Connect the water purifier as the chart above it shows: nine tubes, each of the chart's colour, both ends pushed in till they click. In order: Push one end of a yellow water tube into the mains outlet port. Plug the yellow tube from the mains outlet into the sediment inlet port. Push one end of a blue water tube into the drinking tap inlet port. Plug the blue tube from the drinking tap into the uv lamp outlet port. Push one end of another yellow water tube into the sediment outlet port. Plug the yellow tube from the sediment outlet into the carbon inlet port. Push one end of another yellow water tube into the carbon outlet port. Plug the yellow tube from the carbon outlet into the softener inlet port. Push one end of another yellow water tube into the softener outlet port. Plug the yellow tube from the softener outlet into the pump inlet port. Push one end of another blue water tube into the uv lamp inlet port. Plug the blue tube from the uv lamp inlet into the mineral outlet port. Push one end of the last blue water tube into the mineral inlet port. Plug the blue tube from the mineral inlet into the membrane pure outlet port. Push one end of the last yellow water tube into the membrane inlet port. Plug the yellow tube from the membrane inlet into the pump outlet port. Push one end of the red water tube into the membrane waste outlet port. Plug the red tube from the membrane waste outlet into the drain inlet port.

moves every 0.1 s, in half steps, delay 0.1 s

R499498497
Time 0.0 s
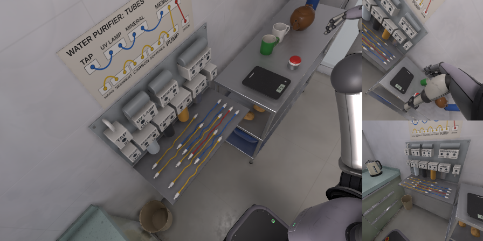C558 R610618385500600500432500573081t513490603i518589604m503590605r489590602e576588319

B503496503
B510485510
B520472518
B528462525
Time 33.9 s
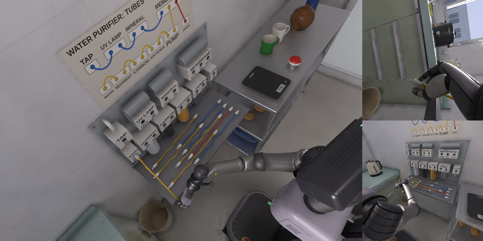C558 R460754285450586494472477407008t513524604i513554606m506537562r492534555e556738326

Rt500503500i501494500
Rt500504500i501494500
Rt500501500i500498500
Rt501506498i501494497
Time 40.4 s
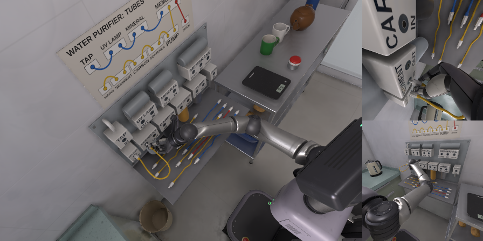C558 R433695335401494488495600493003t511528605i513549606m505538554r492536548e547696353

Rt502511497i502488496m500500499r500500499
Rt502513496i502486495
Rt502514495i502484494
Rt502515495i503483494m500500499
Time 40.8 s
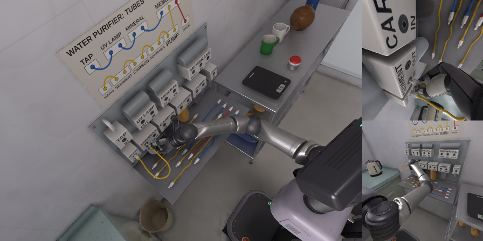C558 R433695335401494488495600493002t512528604i513548606m505538554r492536547e547696353

hold
R499496502t503519493i504480491
R498494506t503520492i504479490
R495492507i504478490
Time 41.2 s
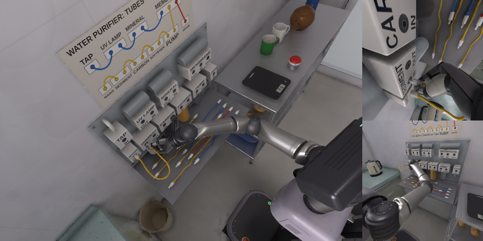C558 R433695335401494488495600493001t511529604i513547606m505538553r492536547e547696353

R494492508i504479490
R494494510
hold
hold
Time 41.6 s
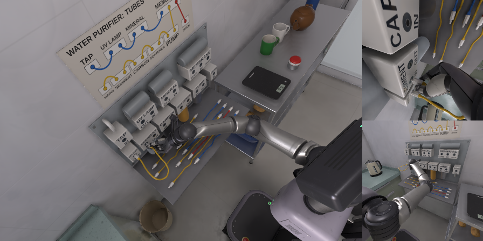C558 R432694335401494488495600493000t510532603i514546605m505538553r492536547e546696353

hold
hold
R501498503t504515494i503483492m500500501e497506497
R501500498t503505498i501494497m500500502r500499504
Rt502493501i499507500m500500505r500498506
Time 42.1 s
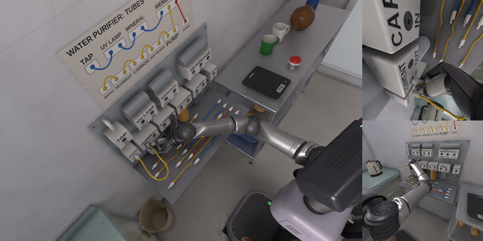C558 R432694335401494488495600493000t510532603i514546605m505538553r492536547e546696352

R501498498t502489501i498511500m500499505r500499505
Rt503489501i499512500r500499506
Rt501493501m500500502r500499506
Rt500498500i500503500m500500502r500499505
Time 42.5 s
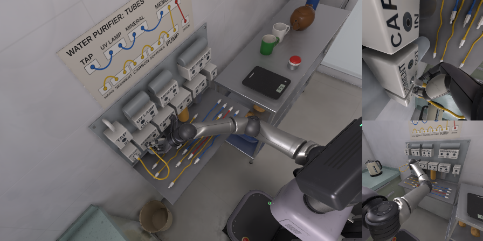C558 R432694335401494489494600493013t513522604i513557605m505537558r492534554e546697352

Ri500499500r500500504
Rm500500502r500500502
Rm500500502
Rr500501500
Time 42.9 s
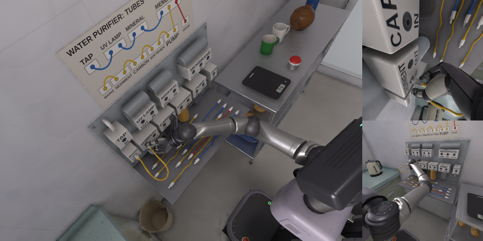C558 R432694335401494489494600493014t513521604i513558605m505537561r492533558e545697352

Rr500501499
Rm500500501
Rr500500499
Rr500500499
R500498496r500500499
hold
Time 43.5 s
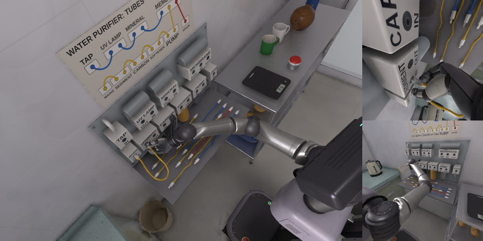C558 R432694335401494489494600493014t513521604i513558605m505537562r492534556e545697352

hold
R506500496500502500500r500500499
R512502496500504500500
R513504499500506500500
R510502498
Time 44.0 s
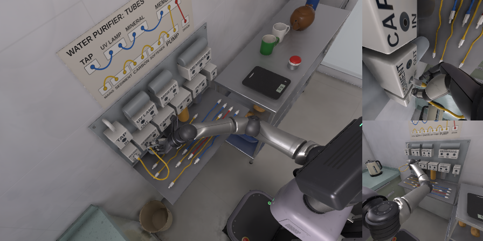C558 R433695335401494490494600493014t513521604i513558605m505537562r492534555e546697353

Rr500499500
Rr500499501
hold
R501498498
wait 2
R500498500r499501500
Rr500501500
hold
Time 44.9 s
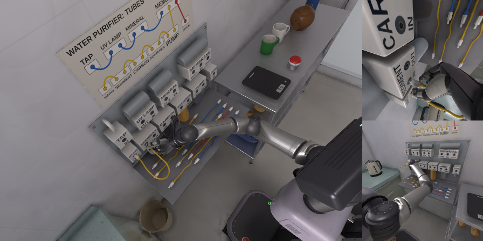C558 R434695335401494491494600493014t513521604i513558605m505537562r491534556e547697353

hold
R501498498
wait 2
Rt500503500i500496500
R501498498t500504500
Ri500495500
Rt500504500i500495500
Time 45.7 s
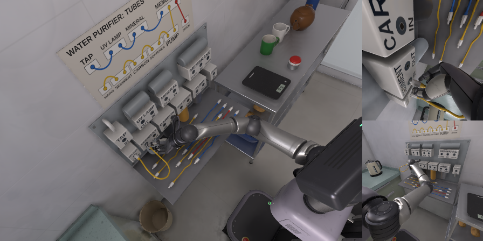C558 R434695335401494491494600493009t513524604i513554605m505537562r492534556e547697353

Ri500495500
Rt500503500i501495500
Rt500504500i500499500
Rt500502500i501495499
Rt501508498i502489497m500500498r500500498
